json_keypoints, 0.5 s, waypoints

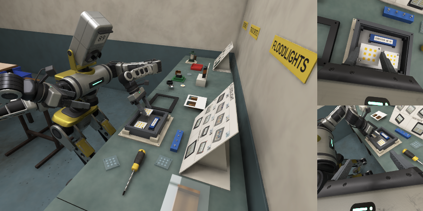R 266 -267 248, 26 81 -53, 95 -32 -4, 110. L 413 31 77, 57 4 -82, 7 -100 0, 59. Base. Camera 769 -668 566, -33 80 -50, 92 40 4
{"right": {"points": [235.1, -364.5, 311.1, 204.4, -246.3, 250.4, 327.3, -288.2, 245.5]}, "left": {"points": [343.7, 25.6, 175.2, 415.5, -8.6, 77.0, 409.7, 70.2, 77.2]}, "base": [0.0, 0.0, 0.000]}

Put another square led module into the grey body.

{"right": {"points": [235.1, -364.4, 311.1, 204.4, -246.1, 250.4, 327.3, -288.1, 245.5]}, "left": {"points": [342.9, 23.5, 156.7, 414.8, -4.4, 58.5, 408.2, 64.3, 58.5]}, "base": [0.4, 0.1, 0.000]}
